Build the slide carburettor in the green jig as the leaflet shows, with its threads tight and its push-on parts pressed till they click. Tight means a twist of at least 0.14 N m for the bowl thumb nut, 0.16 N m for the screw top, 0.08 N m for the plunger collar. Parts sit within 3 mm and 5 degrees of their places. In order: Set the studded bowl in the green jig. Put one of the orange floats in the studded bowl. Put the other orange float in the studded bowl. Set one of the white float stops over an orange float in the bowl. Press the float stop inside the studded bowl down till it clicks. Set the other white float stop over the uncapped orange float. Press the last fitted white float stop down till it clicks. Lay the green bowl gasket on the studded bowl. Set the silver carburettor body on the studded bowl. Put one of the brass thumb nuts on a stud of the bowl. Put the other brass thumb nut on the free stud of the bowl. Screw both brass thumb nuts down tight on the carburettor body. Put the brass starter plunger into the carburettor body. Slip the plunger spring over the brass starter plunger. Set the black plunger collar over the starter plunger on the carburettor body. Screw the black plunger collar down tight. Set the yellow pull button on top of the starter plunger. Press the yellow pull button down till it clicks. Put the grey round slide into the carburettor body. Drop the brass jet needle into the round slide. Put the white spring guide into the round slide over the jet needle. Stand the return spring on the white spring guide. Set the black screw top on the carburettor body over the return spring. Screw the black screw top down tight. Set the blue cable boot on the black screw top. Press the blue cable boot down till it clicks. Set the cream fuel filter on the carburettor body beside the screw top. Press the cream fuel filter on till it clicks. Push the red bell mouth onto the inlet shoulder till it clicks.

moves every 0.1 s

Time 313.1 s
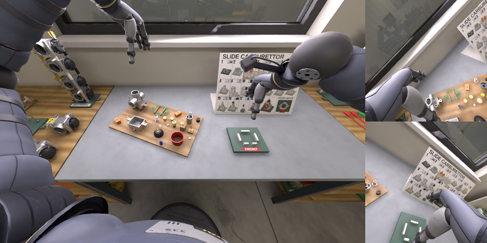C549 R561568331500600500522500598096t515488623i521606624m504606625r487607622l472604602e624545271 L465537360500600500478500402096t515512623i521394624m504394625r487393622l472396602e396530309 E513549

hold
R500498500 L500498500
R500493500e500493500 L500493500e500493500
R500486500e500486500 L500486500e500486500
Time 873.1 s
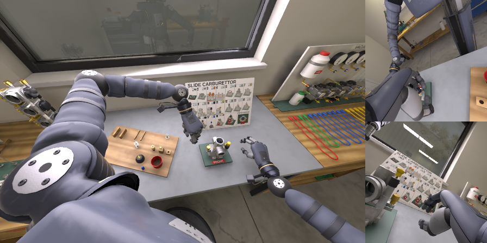C548 R580637332484570570505430571023t515528624i524566625m506566626r490540566l479539560e621594215 L508622332504600495448507585007t518470605i519440606m506457573r490460566l479461559e423555340 E532548

L465515502499491499500t501491497i501507497m500500499r500500499l500500499
L465515501498491499500t500503503i498493504m500500502r500500501l500500502
L465515501498492499500t500503502i499495502l500500501e470498481
L466515502498492500500
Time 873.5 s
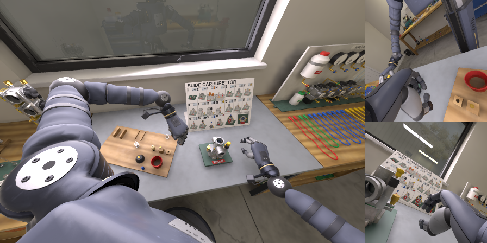C548 R580638332484570570505430571023t515528624i524566625m506566626r490540566l479539560e621594215 L493629332506600493438509578004t518467606i518439607m506457574r490460566l479461559e409556332 E532548

L469514502499492500500
L471513501499493500500
L474510501499494499500
L477509501499494499500
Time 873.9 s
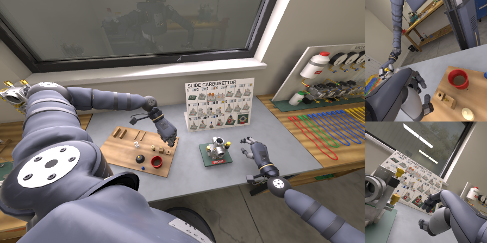C548 R580638332484570570505430571023t515528624i524566625m506566626r490540566l479539560e621594215 L482634333508599492431511571007t518469607i518437608m506457574r490460566l479461559e400556324 E532548

L481508501499495500500
L485507501499496500500
L492504501
hold
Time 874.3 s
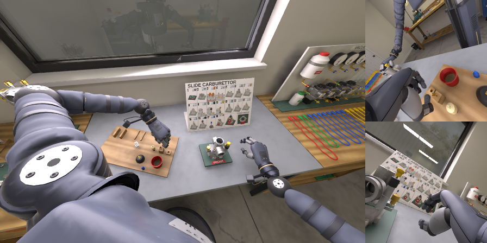C548 R580638332484570570505430571023t515528624i524566625m506566626r490540566l479539560e621594215 L474638333509599491426513566007t518469607i518437608m506457574r490460566l479461559e396556320 E532548

L500500500
hold
hold
L497505497
L495510495
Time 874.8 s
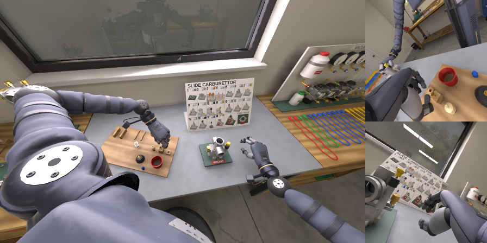C548 R580638332484570570505430571023t515528624i524566625m506566626r490540566l479539560e621594215 L474638333509599492426512566007t518469607i518437608m506457574r490460566l479461559e396556320 E532548

L496512496
L498511498
L500507500
hold
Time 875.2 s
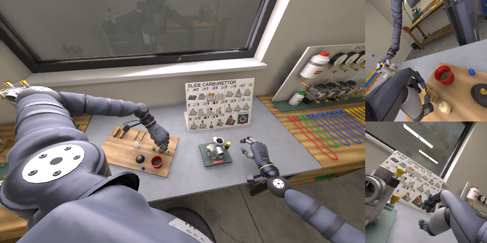C548 R580638332484570570505430571023t515528624i524566625m506566626r490540566l479539560e621594214 L473643332509599492426512566007t518469607i518437608m506457574r490460566l479461559e396557320 E532548

hold
hold
Lt500495500i501505500
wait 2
Li500505500
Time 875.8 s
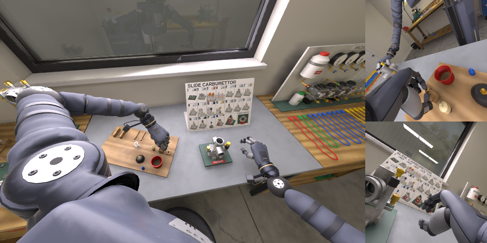C548 R580638332484570570505430571023t515528624i524566625m506566626r490540566l479539560e621594215 L473643332509599492426512566001t518465607i519442608m506457574r490460566l479461559e396557320 E532548

Lt500499500i500505500
Lt500499500i500505500
Lt500498500i501505500
Lt500497500
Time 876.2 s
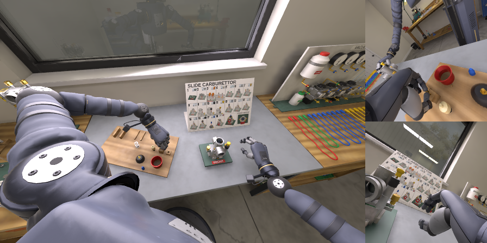C548 R580638332484570570505430571023t515528624i524566625m506566626r490540566l479539560e621594215 L473643332509599492426512566000t518464607i519446608m506457574r490460566l479461559e396557320 E532548

Lt500499499i500501499m500500499
Lt500499497i500501498m500500497r500500497l500500498
hold
Lt500496498i500503499m500500497l500500497
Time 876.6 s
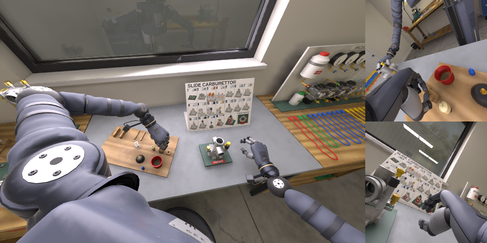C548 R580638332484570570505430571023t515528624i524566625m506566626r490540566l479539560e621594215 L473643332509599492426512566000t517464606i519447607m506456573r490460564l479461558e396557320 E532548

Lm500500497r500500497
Lt500497500m500500497l500499498
Lr500499498
L500495500
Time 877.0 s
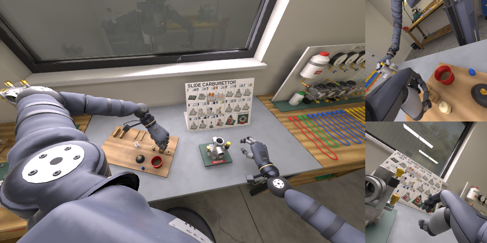C548 R580638332484570570505430571023t515528624i524566625m506566626r490540566l479539560e621594215 L473643332509599492426512566000t517462606i519448608m507456569r490460561l478460556e396557320 E532548

L500487500
L500480500
L500476500
L502474499
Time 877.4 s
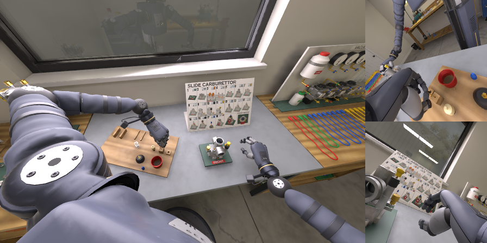C548 R580638332484570570505430571023t515528624i524566625m506566626r490540566l479539560e621594215 L473635332509599492426512566000t517462606i519448608m507456569r490459561l478460555e394555318 E532548

L506471500
L512473500500497500500
L519478500500492500500
L530483499500487500500
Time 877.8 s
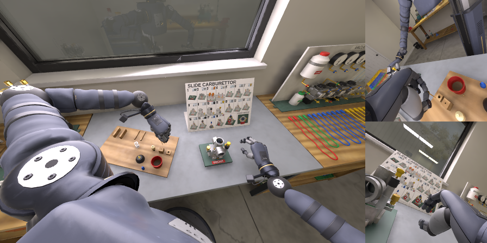C548 R580638332484570570505430571023t515528624i524566625m506566626r490540566l479539560e621594215 L476625332509599492424512564000t517462606i519448608m507456569r490459561l478460555e392553317 E532548

L542484499500483500500
L550484499500481500500
L553484499500480499500e519497521
L553484499500480499500
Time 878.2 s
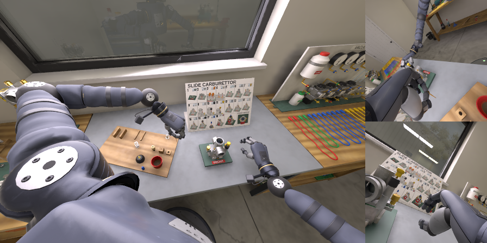C548 R580638332484570570505430571023t515528624i524566625m506566626r490540566l479539560e621594215 L494619332510599495410512543000t517462606i519448608m507456569r490459561l478460555e399553323 E532548

L552483499500480500500
L552484499500480500500
L552484499500480499500
L552484499500480499500
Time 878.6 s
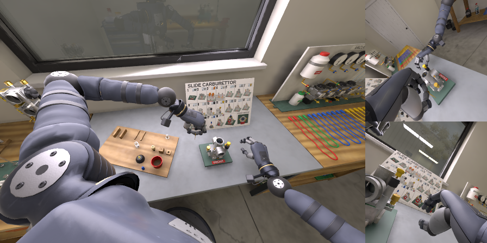C548 R580638332484570570505430571023t515528624i524566625m506566626r490540566l479539560e621594215 L519611332512599498401512512000t517462606i519448608m507456569r490459561l478460555e412551334 E532548

L552484499500480500500
L548486499500481500500
L541489500501481500500e544495516
L532499500501484499500
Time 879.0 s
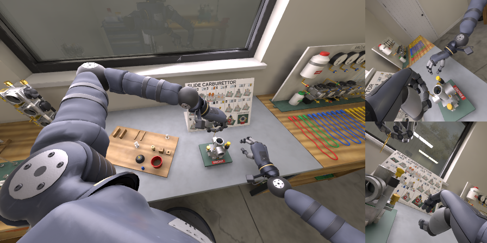C548 R580638332484570570505430571023t515528624i524566625m506566626r490540566l479539560e621594215 L539605331511599501402512485000t517462606i519448608m507456569r490459561l478460555e431548343 E532548

L524512500500491499500
L514520500
L506520500
L501514500
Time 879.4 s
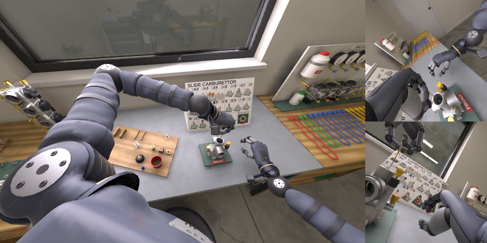C548 R580637332484570570505430571023t515528624i524566625m506566626r490540566l479539560e621594214 L546611331512599502403512477000t517462606i519448608m507456569r490459561l478460555e440552345 E532548

hold
hold
hold
L500502500499500501500
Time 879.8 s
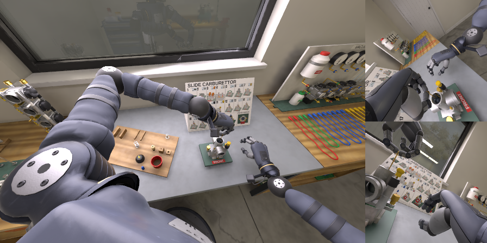C548 R580637332484570570505430571023t515528624i524566625m506566626r490540566l479539560e621594215 L546612331512599502403512477000t517462606i519448608m507456569r490459561l478460555e440553345 E532548

L500504501498500502500
L500505501
L500506500
L499507499
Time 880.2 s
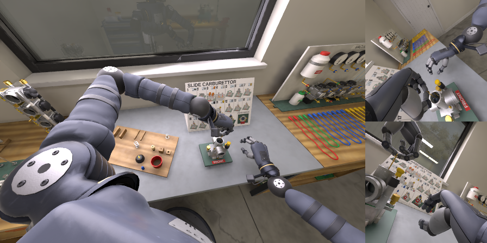C548 R580637332484570570505430571023t515528624i524566625m506566626r490540566l479539560e621594215 L546615332510599500403510477000t517462606i519448608m507456569r490459561l478460555e441554345 E532548

L499508500
L500508500
L500508500
L500508500
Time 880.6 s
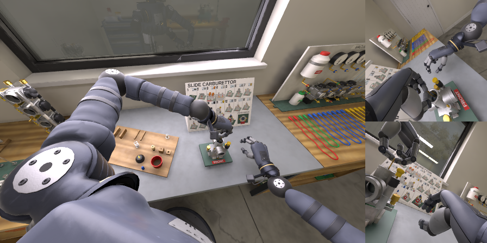C548 R580637332484570570505430571023t515528624i524566625m506566626r490540566l479539560e621594215 L546618331510599500403510477000t517462606i519448608m507456569r490459561l478460555e441556345 E532548

L500508500
L500508500
L500508500
L500508500
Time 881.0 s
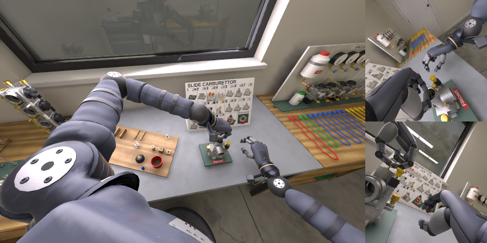C548 R580637332484570570505430571023t515528624i524566625m506566626r490540566l479539560e621594215 L546621332510599500403510477000t517462606i519448608m507456569r490459561l478460555e441558345 E532548

L500507500
L500505500
hold
hold
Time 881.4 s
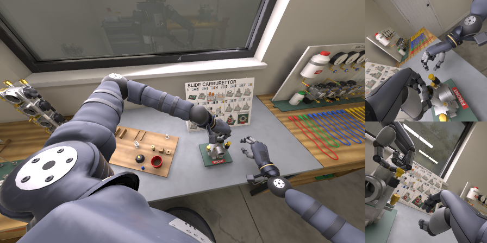C548 R580637332484570570505430571023t515528624i524566625m506566626r490540566l479539560e621594215 L546624332510599500403510477000t517462606i519448608m507456569r490459561l478460555e441559345 E532548

hold
Lt500499500
Lt500501500i500501500
Lt500502500i500498500
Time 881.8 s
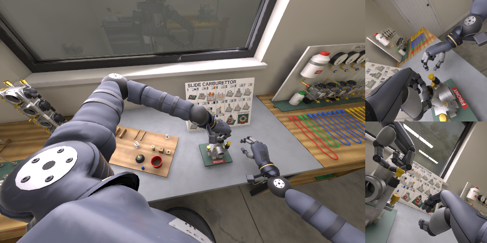C548 R580637332484570570505430571023t515528624i524566625m506566626r490540566l479539560e621594215 L546624332510599500403510477000t517462606i519448608m507456569r490459561l478460555e441559345 E532548

Lt500503500i500497500
Lt500504501i499495500
Lt500506500i499492500m500500502r500500501l500500501
Lt500507501r500500502l500500502
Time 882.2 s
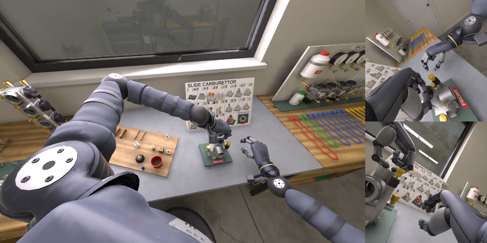C548 R580637332484570570505430571023t515528624i524566625m506566626r490540566l479539560e621594215 L546623332510599500403510477000t517465606i519444608m507456569r490459561l478460555e441559345 E532548

Lt500507501m500501503
Lm500500502r500500502l500500502
Lt501504502m500500502r499500502
L499498500m500500502
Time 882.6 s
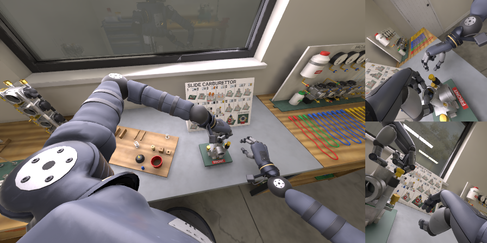C548 R580637332484570570505430571023t515528624i524566625m506566626r490540566l479539560e621594215 L546623332510599501403510477007t517470605i518439608m507457572r490459563l478460558e442559345 E532548

L499493499t501503501m500500502r500500502l500501501e499491501
L499491499t500502501e500492500
L500494500t500497500r500501501
Lt500495500r500501501l501500501
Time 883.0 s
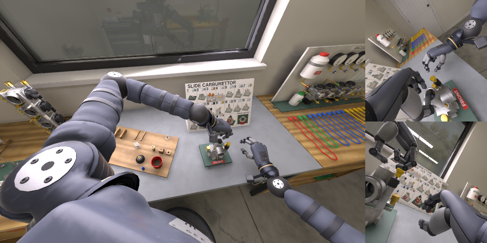C548 R580639332484570570505430571023t515528624i524566625m506566626r490540566l479539560e620594215 L546622331510599500403510477010t518472607i518438608m507457574r490459565l478461559e441558345 E532548

Ll501500501
hold
L500496500
L500490500
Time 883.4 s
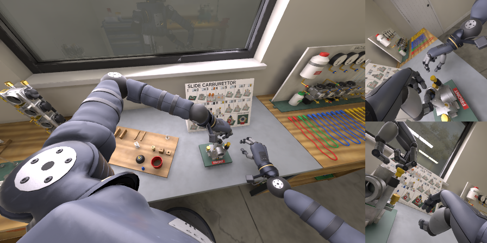C548 R580639332484570570505430571023t515528624i524566625m506566626r490540566l479539560e620594214 L546622331510599500403510477005t518468607i518438608m507457574r490460566l479461560e441558345 E532548

L500490500
L500495500
L500499500
hold
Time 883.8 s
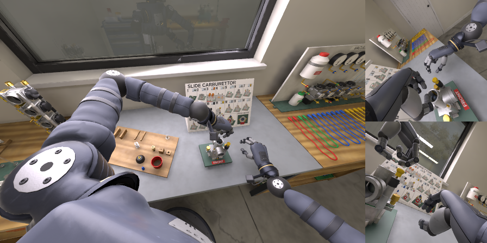C548 R580639332484570570505430571023t515528624i524566625m506566626r490540566l479539560e620594215 L546619332510599500403510477005t518468607i518438608m507457574r490460566l479461560e441557345 E532548

hold
Lt500500501i500499502m500500501
Lt500507509i499490511m499499512
Lt500523517i500475517m498489532
Lt501537515i503464514m499460547
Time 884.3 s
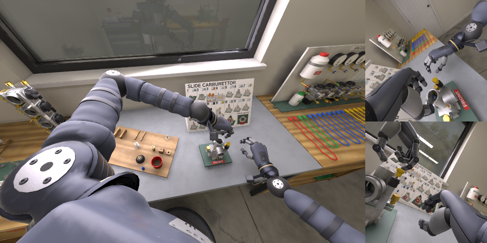C548 R580639332484570570505430571023t515528624i524566625m506566626r490540566l479539560e620594215 L546619332510599500403510477030t518482620i517420623m505453597r490460566l479461560e441556345 E532548

Lt500535507i504470505m500440538
Lt497522500i506484499m502453518
Lt496511499i504493498m502471503
hold
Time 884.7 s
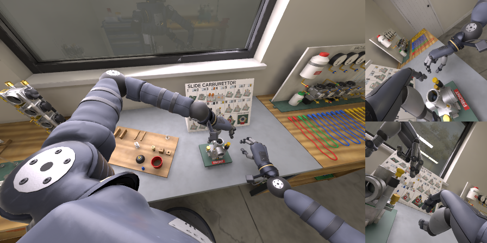C548 R580639332484570570505430571023t515528624i524566625m506566626r490540566l479539560e620594215 L546619332510599500403510477096t515512623i523398626m507397626r490460566l479461560e441556345 E532548

Lm500495500
hold
L500496500t500489502i500509501m500508500
L500490500t500484502i500512501m500512500
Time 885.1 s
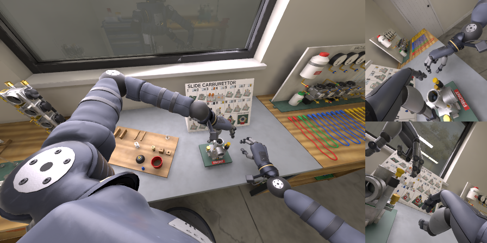C548 R580639332484570570505430571023t515528624i524566625m506566626r490540566l479539560e620594215 L546618332510599500403510477094t515508624i524400626m506398626r490460566l479461560e441556345 E532548

L496486501i500513500m500511499
L490486503500500501500i500510500m500511500
L484491506500501501500i500511500m500512500
L478496508500501501500t500499498i500512500m500512500
